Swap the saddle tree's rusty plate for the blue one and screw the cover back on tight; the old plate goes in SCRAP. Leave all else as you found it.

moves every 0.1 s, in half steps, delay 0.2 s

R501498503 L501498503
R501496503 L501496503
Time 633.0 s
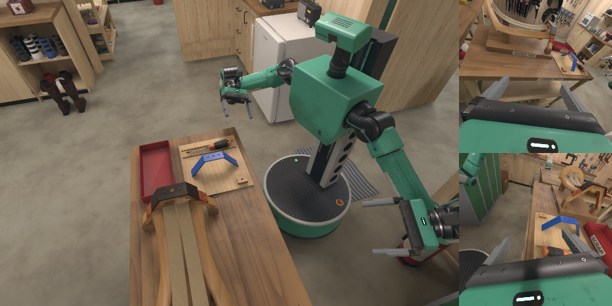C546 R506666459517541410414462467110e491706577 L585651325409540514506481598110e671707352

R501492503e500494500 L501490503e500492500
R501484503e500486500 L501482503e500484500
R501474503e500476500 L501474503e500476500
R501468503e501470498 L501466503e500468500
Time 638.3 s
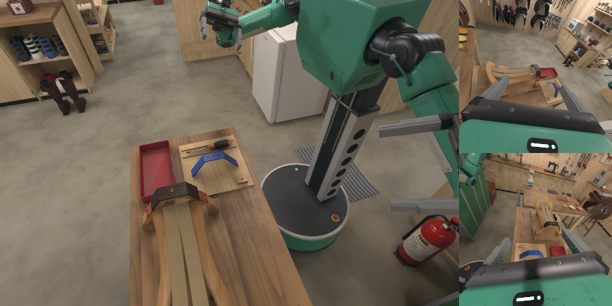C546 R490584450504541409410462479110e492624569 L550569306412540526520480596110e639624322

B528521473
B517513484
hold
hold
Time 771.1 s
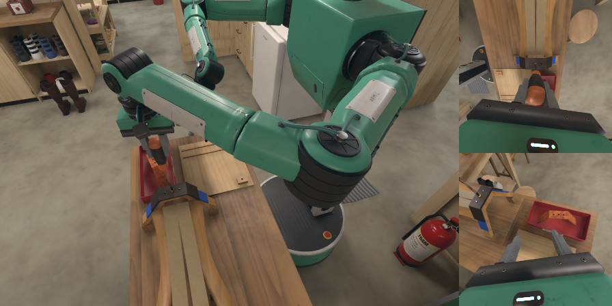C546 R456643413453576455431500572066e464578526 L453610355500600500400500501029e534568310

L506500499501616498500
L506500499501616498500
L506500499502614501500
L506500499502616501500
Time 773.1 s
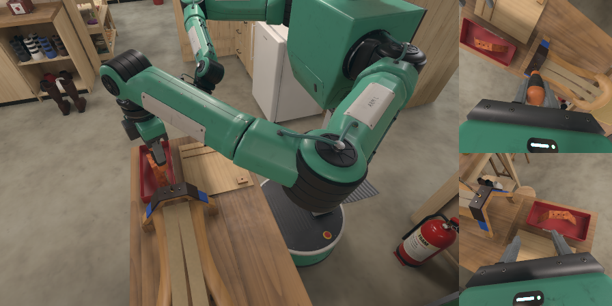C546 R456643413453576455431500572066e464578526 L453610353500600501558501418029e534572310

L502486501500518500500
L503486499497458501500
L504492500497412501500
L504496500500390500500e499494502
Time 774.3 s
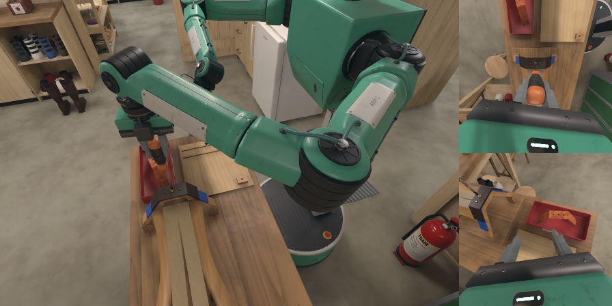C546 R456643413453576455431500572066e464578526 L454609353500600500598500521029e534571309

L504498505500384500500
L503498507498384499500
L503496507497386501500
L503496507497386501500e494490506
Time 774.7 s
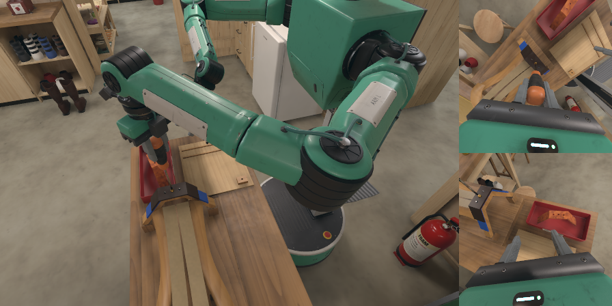C546 R456643413453576455431500573066e464578526 L454609353500600500550500587029e535570309

L504498505497384501500
L501498506500384500500
L500498504500384500500
L498496503498384499500
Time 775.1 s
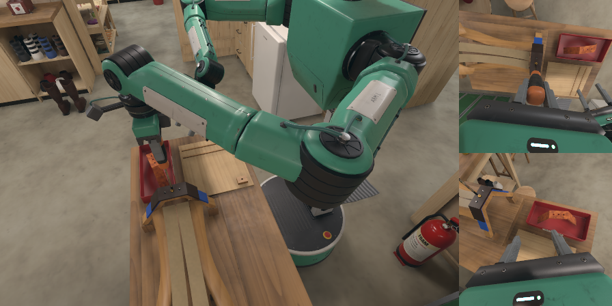C546 R456643413453576455431500572066e464578526 L454609354500600500470501595029e535568310

L500496504497386501500
L500496504497384501500
L501498503497384501500e498492503
L500498500500386500500
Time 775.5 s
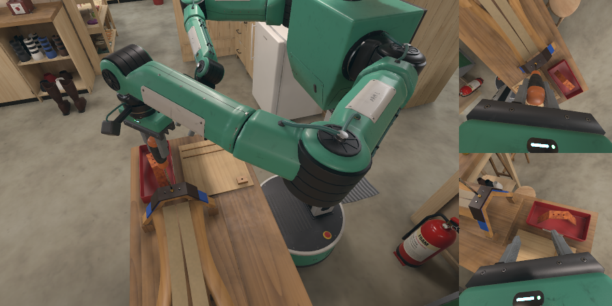C546 R456643413453576455431500572066e464578526 L454608355500600500409500541029e534568310

L500498500500394500500
L500498500500430500500
hold
hold
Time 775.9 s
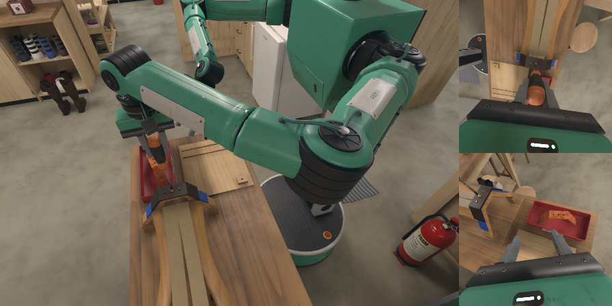C546 R456643413453576455431500572066e464578526 L453608354500600500406500465029e534567310

L502496504500500500500
hold
L503498502
L502506501
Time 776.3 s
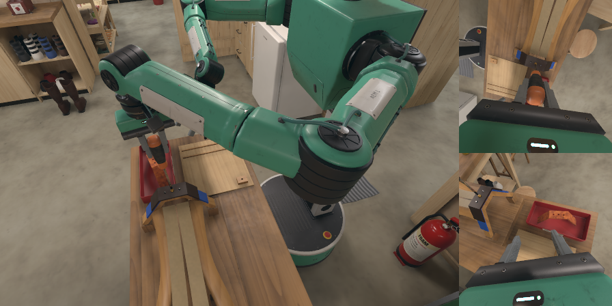C546 R456643413453576455431500573066e464578526 L453608355500600501408500460029e534567310

L502512501500506500500
L503510502500546500500
L505502503500588500500
L505500503500610500500
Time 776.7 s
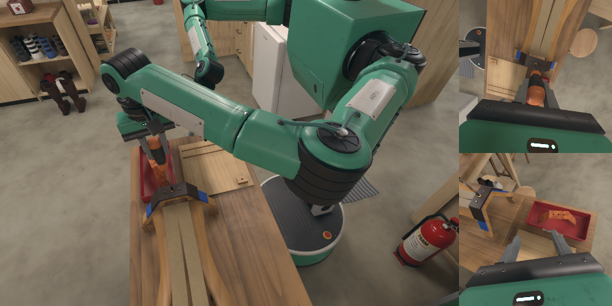C546 R456643413453576455431500572066e464578526 L453610354500600501406500465029e534567310

L506500501500614500500
L506500501502614501500e500502500
L507500500502614501500
L506500499501614498500
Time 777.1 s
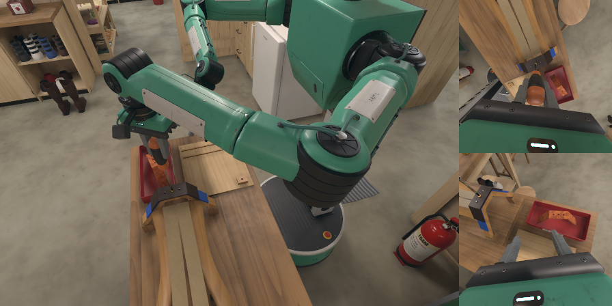C546 R456643413453576455431500572066e464578526 L454610355500600500409500541029e534569310

L504500498501614498500
L504500498501614498500
L506500499500614500500
L504500498500614500500
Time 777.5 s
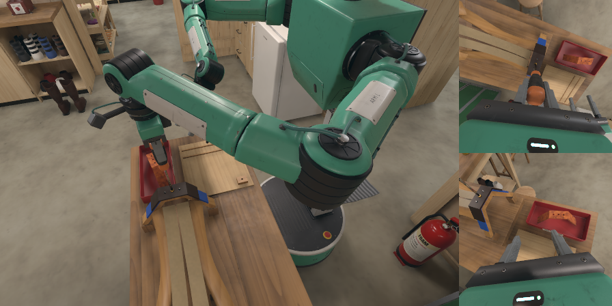C546 R456643413453576455431500572066e464578526 L454610354500600500469500595029e534569310

L504500498501614498500
L501500498501614498500e495500504
L501500498501614498500
L501500498501614498500
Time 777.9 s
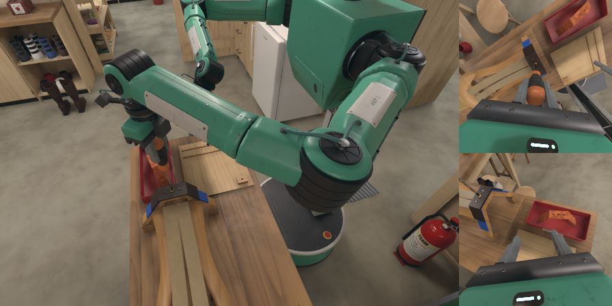C546 R456643413453576455431500572066e464578526 L454610354500600500549500587029e535571309

L500500500500614500500
L500500500500614500500
L500500500500610500500
L500500500500586500500
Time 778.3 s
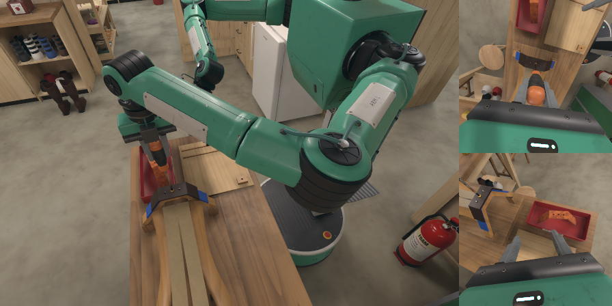C546 R456643413453576455431500572066e464578526 L454610353500600500597500524029e535571309

L502500501500560500500
L503498502500482500500
hold
hold
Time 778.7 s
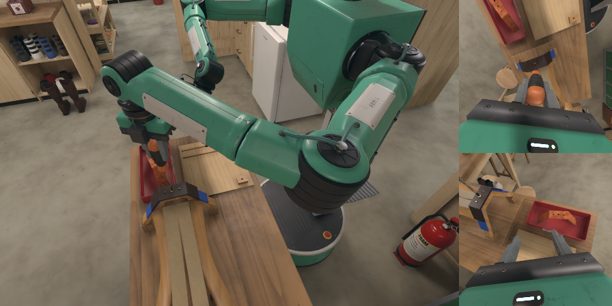C546 R456643413453576455431500572066e464578526 L453610353499600501597501475029e534572309

hold
hold
R500494507498506496480 L503486502502494501500
R502488513494512491500 L506476501501488503500
R502482520491518488500 L511466502503476507500
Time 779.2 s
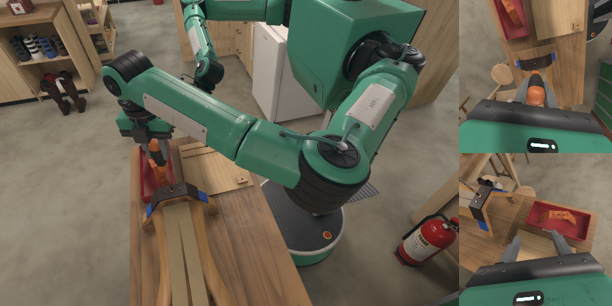C546 R456643413454577456431501573066e464578526 L453610353499600500599501490029e535572309

R502476527490522482500 L518456504507462511500
R502474532486526480500 L524462510509450515500
R498474529488528478500 L523478512511446513500
R495476527488528478500 L517484518513444513500
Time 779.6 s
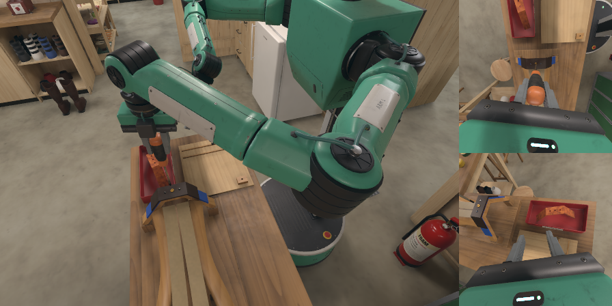C546 R455639417456579457443513581046e465578530 L456604353493600504599507510029e538570307

R495476527486528477500 L513488524516444512500
R498478529486528477500 L513494532519444511500
R500474526486528477500 L515496540520446513500e519506488
R501474522488528478500 L514500546522446511500
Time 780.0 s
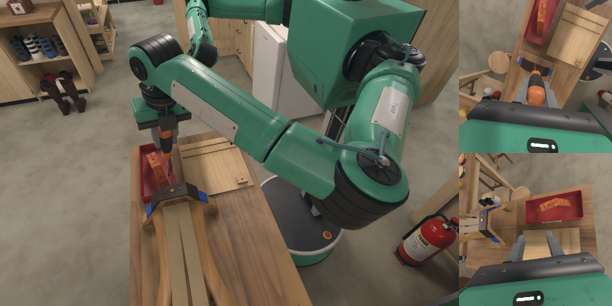C546 R454634423460581457464529589046e467579537 L459602357481598509586512549029e544571303

R500476519488528478500 L512504550524446510500
R501478514488528478500 L510510553525446508500
R502478513486528477500 L508512556525446508500
R504480509486528477500 L506514560528448508500
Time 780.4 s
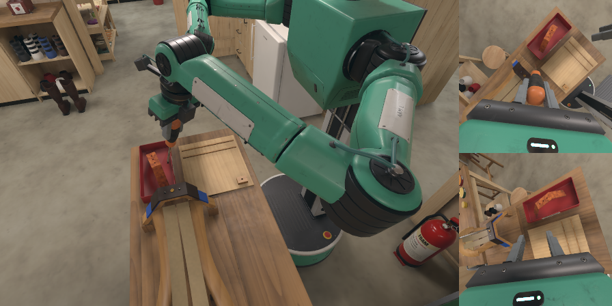C546 R454629427465583457488541590046e469579543 L461602366468594515559507580029e547573301

R505480508488528478500 L506516562531448507500
R505480503488528478500 L505520564533450508500
R507480500486528477500 L504524566534450506500
R508484495486528477500 L503526568535452505500e481526512
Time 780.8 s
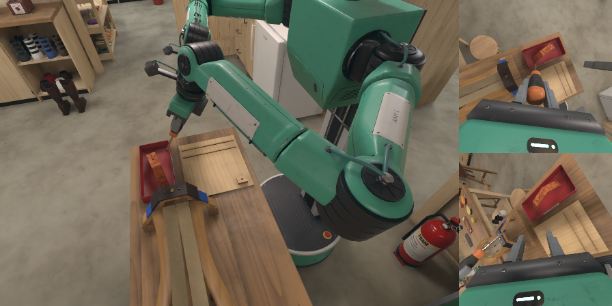C546 R454625429470584456515550585046e470579546 L462606379457588520525491596029e547577301

R507484493488528478500 L503526568537452504500
R509484489488528478500 L501526567537454504500
R510484487488528478500 L501530567540454503500
R510484487486528477500 L501528567541456502500
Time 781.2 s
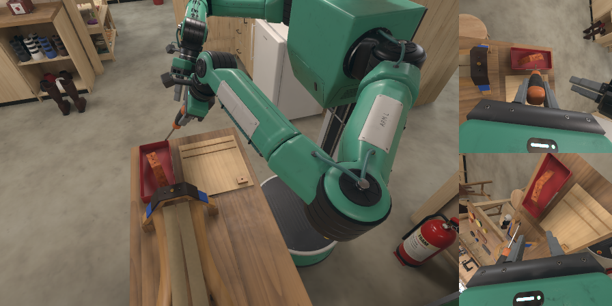C546 R455622428474585454540553575046e470580546 L462612393446580525492466594029e544583303

R510484487486528477500 L501528564539460501500
R509486489486526480500 L498524557531470503500e471544529
R509484489489524484500e497502493 L496518552521480501500e468532530
R507488493492518486500 L497510540
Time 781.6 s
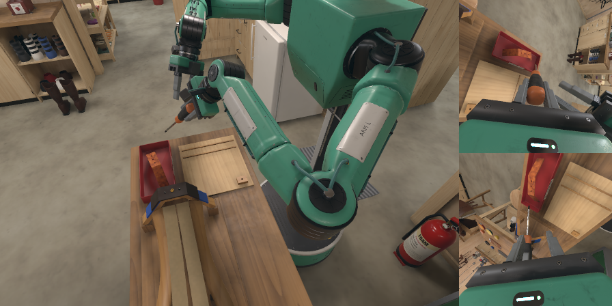C546 R457619425478584450563551559046e469582545 L461618406437572529467441574029e538594308

R504488493494512491500 L497504528504498500500
hold
L502500504
hold
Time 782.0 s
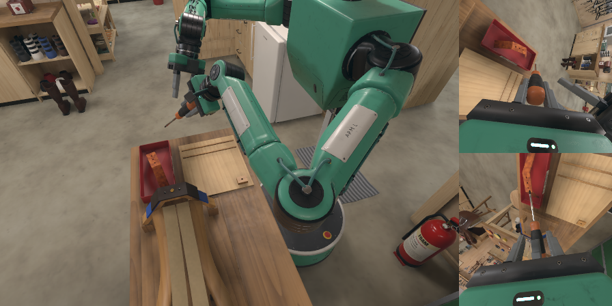C546 R458617423479583448573549548046e469582544 L460621414435569530464436568029e532599314

hold
L502498501
hold
R499506497
R497520489
R494534480
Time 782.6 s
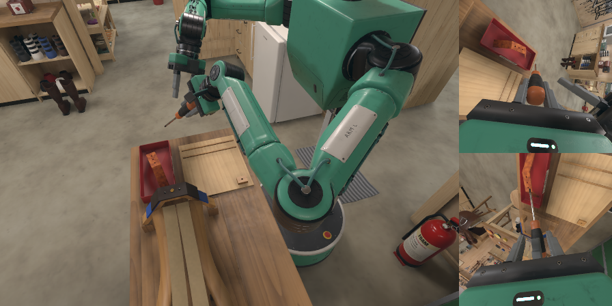C546 R458617423479583448573549548046e469582544 L460621414435569530464436568029e532600314

R491540476
R491538476499500502500
R494530480
R498518487
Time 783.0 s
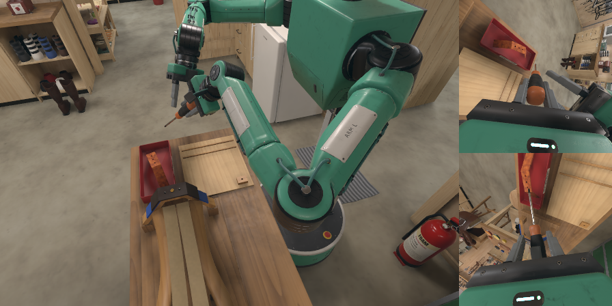C546 R456624419479583448573549548046e468586541 L460621414435569530464436568029e532600314

R500508496
hold
hold
hold
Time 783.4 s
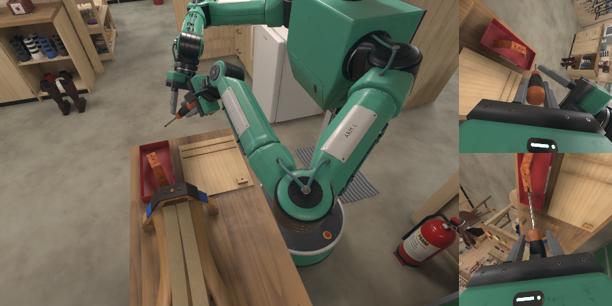C546 R455628416479582448573549548046e468589538 L460621414435569530464436568029e532600314

R504498500500500500470
hold
hold
hold
L502498501499498502500
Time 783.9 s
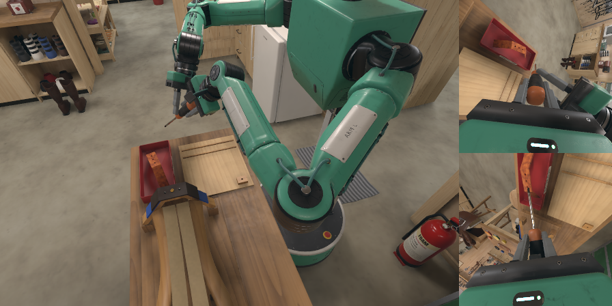C546 R455628416479582448573549548027e468589538 L460621414435569530464436568029e532600314

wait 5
R503498499
hold
hold
L502498501500500500515
hold
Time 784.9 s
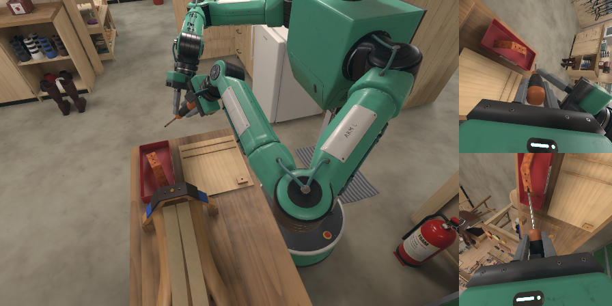C546 R455628416479582447573549548027e468589538 L460621414434569529463436568029e532600314

hold
hold
L510490499
L521478492
L537462485
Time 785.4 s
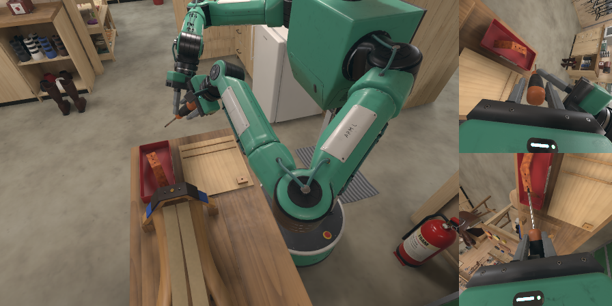C546 R455628416479582447573549547027e468589538 L460621414434570529463437568044e532600314

R504496500 L551446477
R505500503503498502500 L561436474e529460468
R509508508506494506500 L561438474e532458468
R514518516511488509500 L550446479
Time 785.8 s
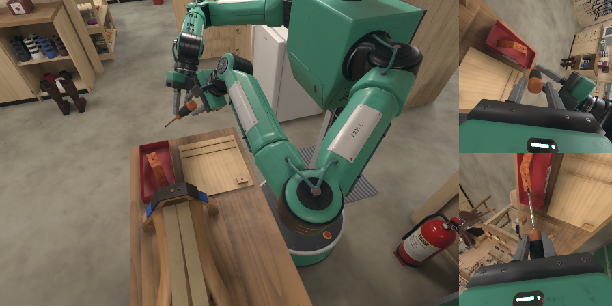C546 R455628416479582448573549548027e467589538 L467614411434569530463436568044e535596311

R516526524516482512500 L537462485
R520532529518478516500 L521478492
R523534531520474517500 L509490496
R523536531522474518500
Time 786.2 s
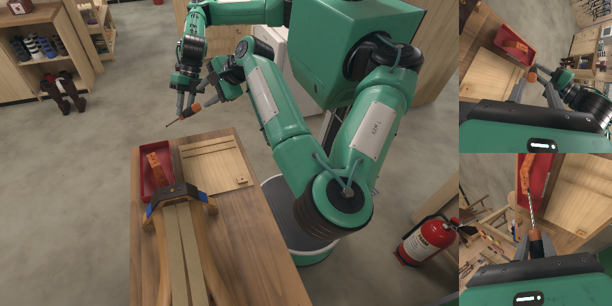C546 R457632419478585452566549557027e468588538 L477603406434569530463436568044e541589305

R523538531522474518500
R523538531522474518500e499494497 L503498502
R523538531521474515500e499492497
R524538529520474517500
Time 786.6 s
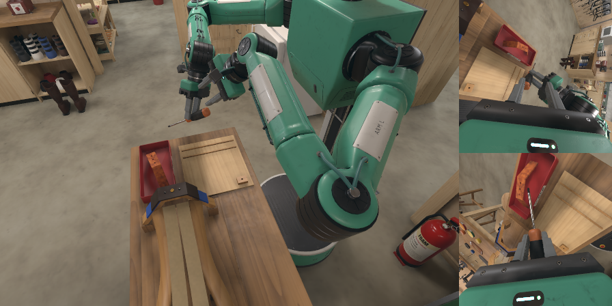C546 R462640425475588461547547575027e468587539 L478602406434569530463436568044e542588305

R524542529522474518500
R522544530522474518500
R521544527522474518500
R521548527522474518500
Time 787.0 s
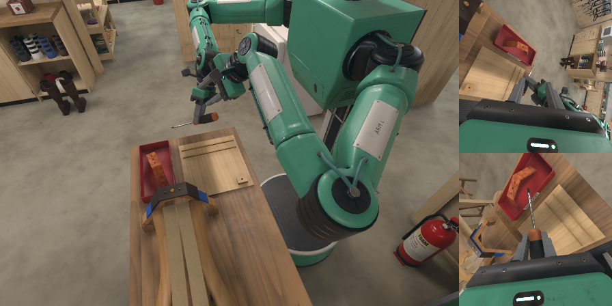C546 R466649431470590470526538589027e468587539 L478602406434569530463436568044e542588305

R521552527522474518500 L502498501
R521556527520476517500
R520560524520476517500
R520566521522474518500
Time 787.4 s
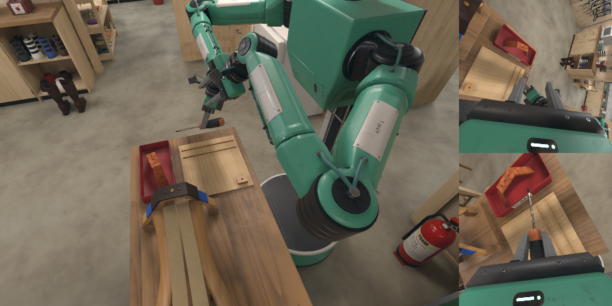C546 R470659437463590478503525597027e467589537 L478602406434569530463436568044e542588305

R520572521522474518500e495522466
R517578518519478514500e497528467
R514586516516482512500
R508582510509488508500
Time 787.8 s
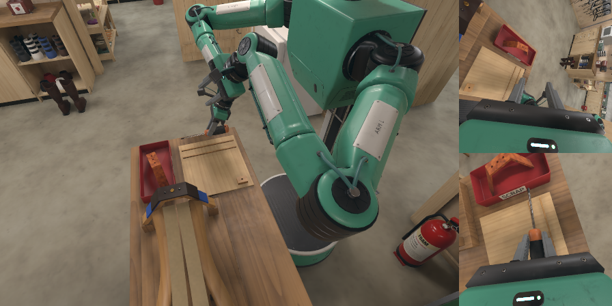C546 R474673442455588484483509598027e466593532 L478602406434569530463436568044e542588305

R506566506
R503544502
R502526501
R502514501
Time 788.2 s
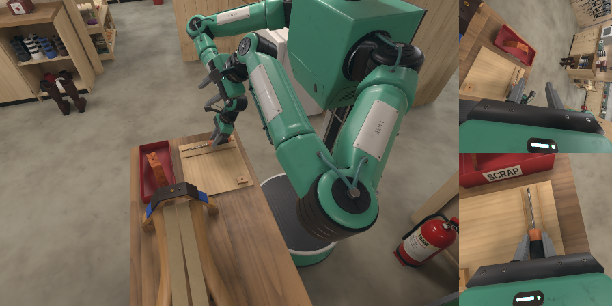C546 R476690444452586486473500596027e467602527 L478602406434569530463436568044e542588305

hold
hold
R502498501
hold
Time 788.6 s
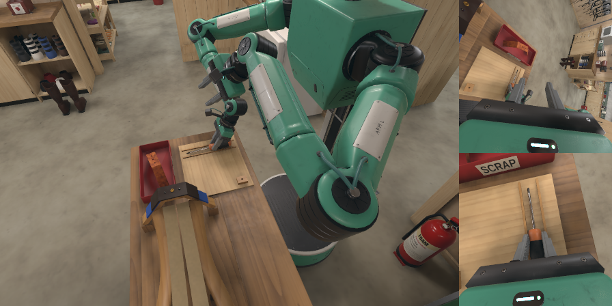C546 R476694444452587486474501596027e468605527 L478602406434569530463436568044e542588305

hold
R502498501500500500519
hold
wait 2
R503496502
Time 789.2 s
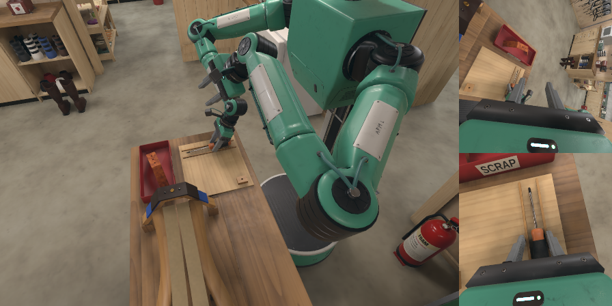C546 R476694444452587486474501596046e468605527 L478602406434569530463436568044e542588305

R508482502
R514462504
R516436505500500504500
R513418506499500509500
